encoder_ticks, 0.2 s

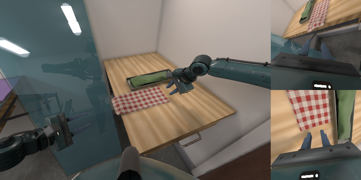R joints 92 54 -99 105 81 -59 -56, 529 -206 871, 37 24 -90, 86 27 42, 31. L joints 41 91 -80 144 -19 -17 34, 359 189 870, 69 -59 -42, -67 -27 -69, 37. Torso joints 316. Base. Head -2 42. Camera 113 -3 1251, 74 -3 -67, -4 -100 0
3096,2668,926,3237,2967,1382,1410,31,2514,3083,1142,3684,1829,1849,2438,37,316,0,0,2048,2024,2525

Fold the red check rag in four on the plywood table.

3096,2678,926,3244,2965,1381,1414,31,2514,3082,1142,3684,1829,1849,2439,37,316,0,0,2050,2024,2525
